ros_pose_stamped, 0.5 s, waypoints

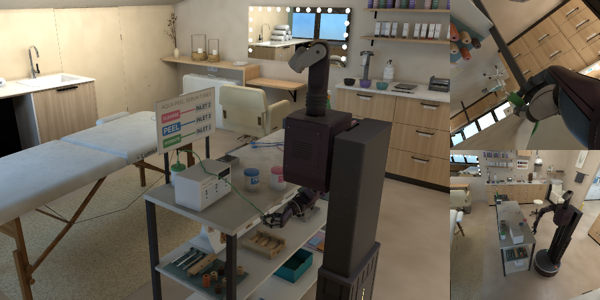R 331 -198 811, 87 49 -5, -45 73 -51, 11, tips 12 26 105, 20 51 106, 6 48 106, -8 34 55, -18 33 49. Base. Camera -468 1121 1713, 57 -74 -35, -79 -61 0
pose: {position: {x: 0.3308, y: -0.1978, z: 0.8106}, orientation: {x: -0.364, y: 0.627, z: -0.006, w: 0.689}}
gripper: {position: 0.0109}
thumb: {thumb_x: 0.0125, thumb_y: 0.0264, thumb_z: 0.1047}
index: {index_x: 0.0202, index_y: 0.0513, index_z: 0.1058}
middle: {middle_x: 0.0055, middle_y: 0.0484, middle_z: 0.1057}
ring: {ring_x: -0.0081, ring_y: 0.0339, ring_z: 0.0554}
little: {little_x: -0.0182, little_y: 0.0329, little_z: 0.0495}
base: {forward: 0.0000, left: 0.0000, turn_left: 0.000}

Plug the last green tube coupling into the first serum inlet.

gripper: {position: 0.0000}
thumb: {thumb_x: 0.0135, thumb_y: 0.0394, thumb_z: 0.1007}
index: {index_x: 0.0192, index_y: 0.0463, index_z: 0.1038}
middle: {middle_x: 0.0046, middle_y: 0.0453, middle_z: 0.1032}
ring: {ring_x: -0.0080, ring_y: 0.0339, ring_z: 0.0512}
little: {little_x: -0.0167, little_y: 0.0329, little_z: 0.0461}
